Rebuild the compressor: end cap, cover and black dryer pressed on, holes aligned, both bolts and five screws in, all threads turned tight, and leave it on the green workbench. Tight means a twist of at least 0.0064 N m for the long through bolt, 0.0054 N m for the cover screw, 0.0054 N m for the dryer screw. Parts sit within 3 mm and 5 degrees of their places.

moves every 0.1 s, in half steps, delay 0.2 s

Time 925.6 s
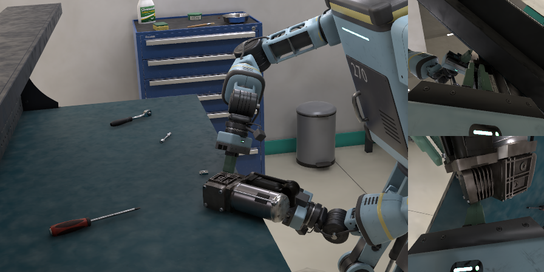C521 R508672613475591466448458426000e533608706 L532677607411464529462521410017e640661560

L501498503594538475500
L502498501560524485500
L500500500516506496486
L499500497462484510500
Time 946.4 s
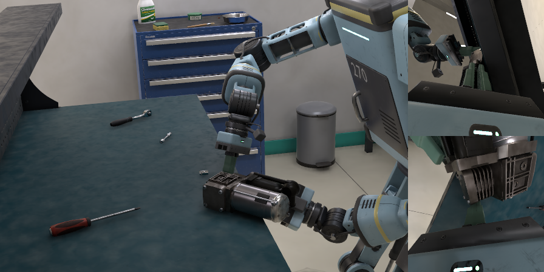C521 R508672613475591466448458426000e533608706 L531677607411463527454561436008e637661555

L500500500484492504510
L499498502537514489505
L498496499581530478500e483502466
L500496500597540474500
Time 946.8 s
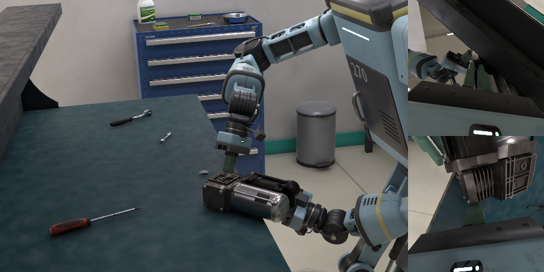C521 R508672613475591466448458426000e533608706 L532677607412463528462521410014e639661560

L502500501593540474500
L502500501559526484500
L502500501516506496486
L498500499463484511500
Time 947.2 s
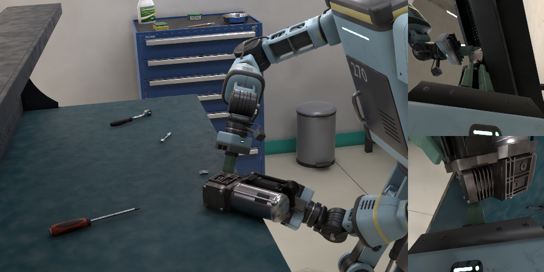C521 R508672613475591466448458426000e533608706 L531677607411463528454576454013e635661552

L498502499421466523500
L499502497402460528500
L499502497406460525500
L499500497442474515500
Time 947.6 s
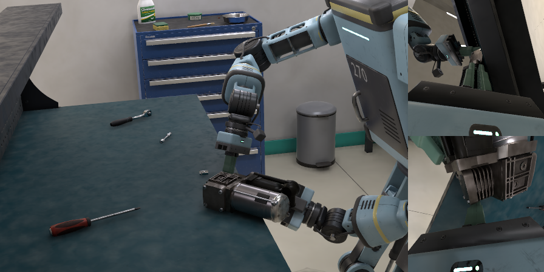C521 R508672613475591466448458426000e533608706 L531677607412462527455553428009e637661556

L500500500481490505500
hold
hold
L499498502541516490510
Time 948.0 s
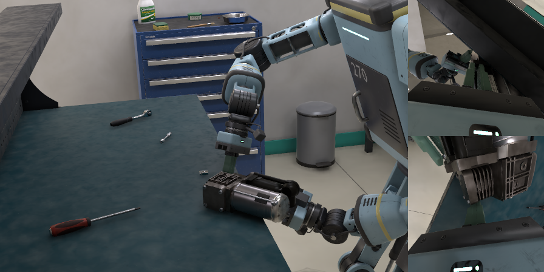C521 R508672613475591466448458426000e533608706 L531677607411463528463520409008e639661559

L501496503583534478505
L501496503597542474500
L501498503592538475500
L502500501559524484500
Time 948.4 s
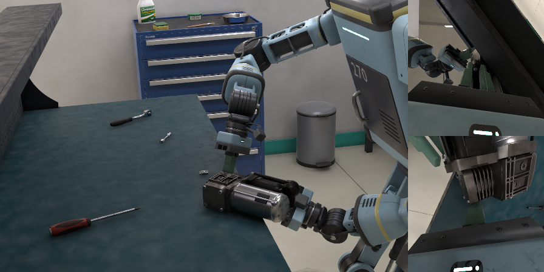C521 R508672613475591466448458426000e533608706 L531677607411463527456550425014e637661556

L502500501514506497486
L498500499461484511500
L498500499421468523500
L498502496405460527500
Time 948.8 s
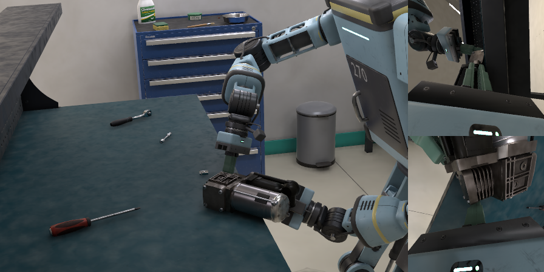C521 R508672613475591466448458426000e533608706 L532677607411463527454578457008e636661553

L499500497407460526500
L499500497440474515500
L500500500484492504510
L500498500536512491505
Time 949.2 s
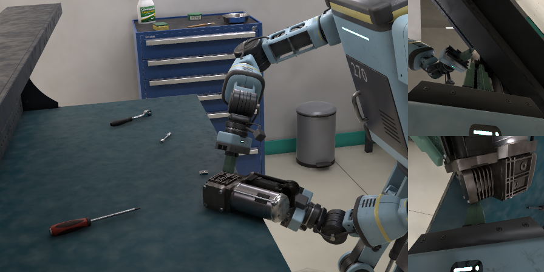C521 R508672613475591466448458426000e533608706 L531677607411463528462524411009e639661558

L499496502578530479500
L501496503597540474500
L502498501594540475500
L502500501559526484500
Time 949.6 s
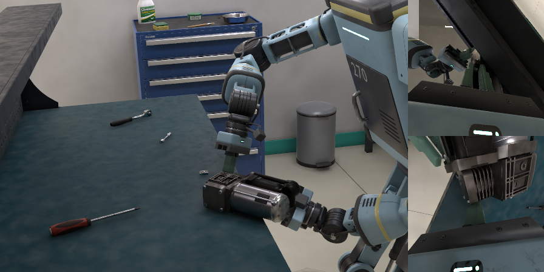C521 R508672613475591466448458426000e533608706 L531677607411463527455556431014e636661555

L500500500516506496486
L500500500463484511500
L498502499419466522500
L499502497402460528500
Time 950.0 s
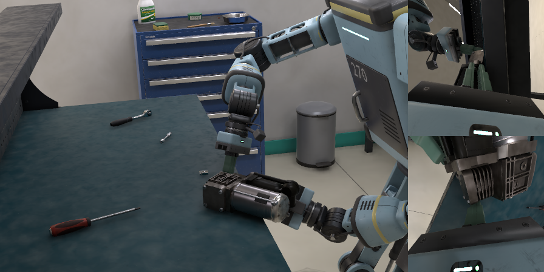C521 R508672613475591466448458426000e533608706 L532677607411463527455580462009e635661552

L499502497406460525500
L499500497441474516500
L500500500484492504510
L500498500536514491505
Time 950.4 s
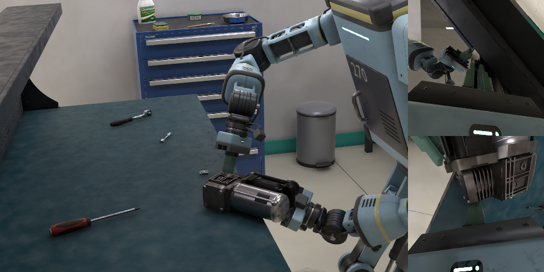C521 R508672613475591466448458426000e533608706 L531677607411463528461529413009e638661558

L498498499578530479500
L500496500597540474500
R500500500 L503498502594540475500
L502498501559526484500
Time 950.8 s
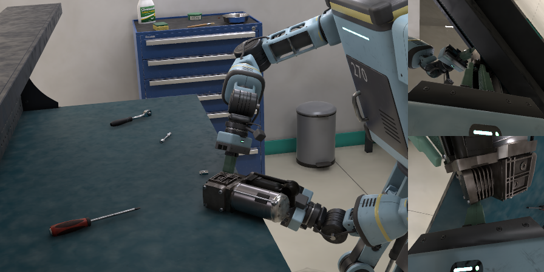C521 R508672613475591466448458426000e533608706 L531677607411463527456548424014e637661556

R501500498 L500500500515506495486
L498502499463484511500
L498502499421466523500
L499502497403458526500
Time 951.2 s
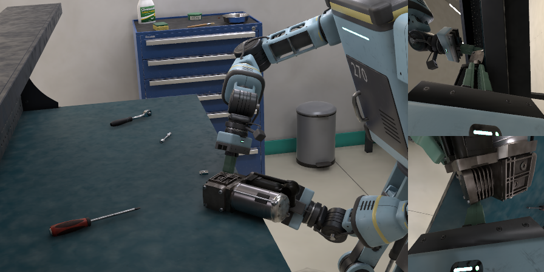C521 R508672613475591466448458426000e533608706 L532677607411463527455580461009e635661552

L499502497406460525500
L499500497440474515500
L500500500484492504510
L499498502536514491505
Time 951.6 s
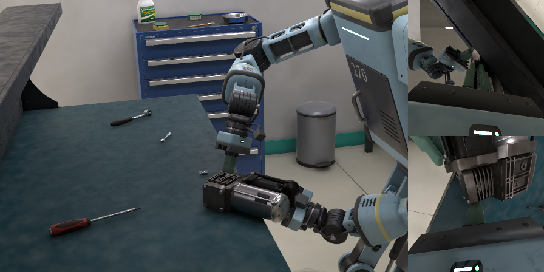C521 R508672613475591466448458426000e533608706 L531677607412463528462523411009e639661559

L499496502581532478500
L499496502598540472500
L502498501594540475500
L502498501559526484500
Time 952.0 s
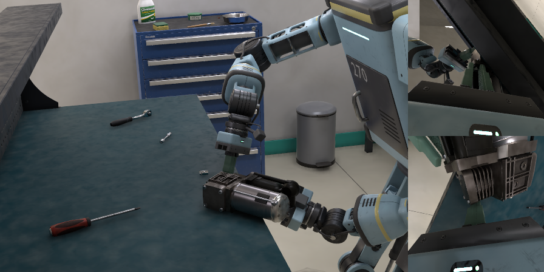C521 R508672613475591466448458426000e533608706 L531677607411463527455557431013e637661555

L500500500515506495486
L499502497463484511500
L498502499421466523500
L499502497402458528500
